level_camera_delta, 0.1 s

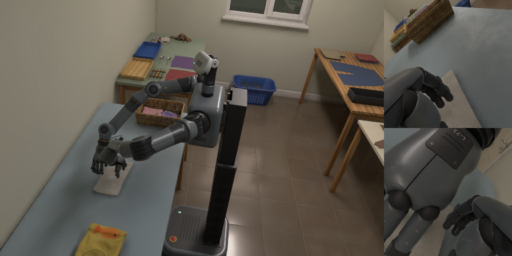R -394 1232 1311, -1 100 1, -21 1 -98, 50, tips 17 14 124, 27 79 124, 6 80 125, -16 80 121. L -298 1236 1298, 1 100 0, -15 0 -99, 49, tips 17 -13 124, 27 -79 125, 6 -80 124, -16 -80 121. Base. Camera 2098, 5 57 82, 100 -9 0

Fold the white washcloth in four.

R500519501500500500501t500500500i500500500r500500500 L500520500500500500501t500500500i500500500r500501500 B500500500
